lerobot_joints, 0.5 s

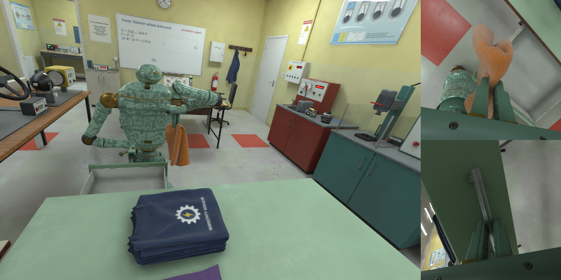R joints 20 33 -94 118 -26 -111 42, 316 -107 685, 92 -1 -39, -39 0 -92, 10. L joints 125 41 -83 113 -118 125 60, 466 162 1060, 14 0 -99, 50 -86 7, 8. Torso joints 218. Base. Camera 1489 41 1459, -86 29 -41, 26 96 13
{"right_j1.pos": 20.2, "right_j2.pos": 33.2, "right_j3.pos": -93.7, "right_j4.pos": 118.4, "right_j5.pos": -26.4, "right_j6.pos": -111.4, "right_j7.pos": 42.2, "right_grip.pos": 9, "left_j1.pos": 125.4, "left_j2.pos": 41.2, "left_j3.pos": -83.1, "left_j4.pos": 112.8, "left_j5.pos": -117.8, "left_j6.pos": 124.7, "left_j7.pos": 60.2, "left_grip.pos": 7, "t1.pos": 218.0, "forward.pos": 0.0, "left.pos": 0.0, "turn_left.pos": 0.0}

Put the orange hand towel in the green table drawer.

{"right_j1.pos": 19.3, "right_j2.pos": 33.3, "right_j3.pos": -94.1, "right_j4.pos": 118.4, "right_j5.pos": -27.4, "right_j6.pos": -111.6, "right_j7.pos": 43.0, "right_grip.pos": 33, "left_j1.pos": 125.4, "left_j2.pos": 41.2, "left_j3.pos": -83.1, "left_j4.pos": 112.9, "left_j5.pos": -117.8, "left_j6.pos": 124.8, "left_j7.pos": 60.5, "left_grip.pos": 4, "t1.pos": 218.1, "forward.pos": 0.0, "left.pos": 0.0, "turn_left.pos": 0.0}
